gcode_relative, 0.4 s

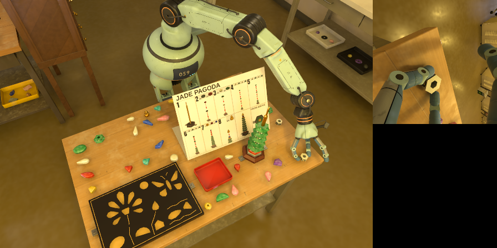R 725 252 21, 62 -7 -78, 51 -72 47, 73, tips 0 -10 147, 66 38 147, -41 23 147. Base. Camera 1027 -472 1029, -55 26 -79, 45 89 -2

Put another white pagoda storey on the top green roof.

G91 G1 X0.0 Y0.0 Z0.0 A0.0 B0.0 C0.0 S65.6
M100 (middle) 10.4 -5.7 2.2
